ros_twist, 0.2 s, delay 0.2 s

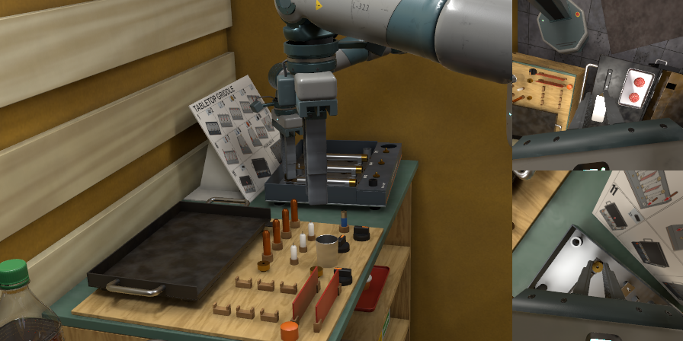R 526 -586 924, 0 0 -100, 23 -97 0, 24. L 542 328 1199, 0 0 -100, 0 100 0, 28. Base. Camera 629 1234 1528, -1 -95 -31, -100 3 -6

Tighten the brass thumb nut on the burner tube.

right_twist: {linear: {x: 0.000, y: 0.000, z: 0.000}, angular: {x: 0.01, y: 0.01, z: -1.46}}
right_gripper: {position: 0.000}
left_twist: {linear: {x: 0.000, y: 0.000, z: 0.000}, angular: {x: 0.00, y: 0.00, z: 0.00}}
left_gripper: {position: 0.028}
cmd_vel: {linear: {x: 0.000, y: 0.000}, angular: {z: 0.00}}
